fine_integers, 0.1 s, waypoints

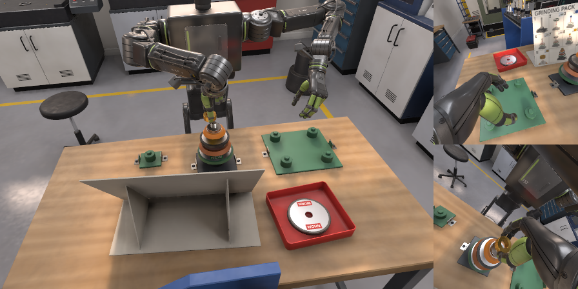R 458 -26 224, -1 0 -100, -100 0 1, 33, tips 15 22 124, 24 70 125, 6 71 126, -10 43 56, -22 42 51. L 379 300 155, 4 -47 -88, -100 -10 0, 62, tips 15 -8 124, 24 -85 125, 6 -85 126, -10 -40 66, -21 -40 59. Base. Camera 1176 -69 723, -75 6 -66, 12 99 -4
45835,-2630,22438,22190,-22150,-138,3315,1480,2235,12447,2388,7023,12544,640,7076,12561,-977,4285,5600,-2199,4222,5056,37856,30031,15505,20480,-18535,5138,6202,1476,-813,12438,2371,-8495,12502,610,-8536,12555,-989,-4019,6623,-2129,-3951,5929,0,0,0

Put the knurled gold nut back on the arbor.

45752,-2001,21601,24695,-19323,-101,1822,1562,3342,12242,2306,6413,12396,639,6442,12394,-990,4292,5591,-2150,4180,5098,37871,30052,15522,20475,-18564,5095,6162,1456,-784,12439,2373,-8476,12502,614,-8600,12551,-930,-4025,6569,-2053,-3883,5863,32,29,2
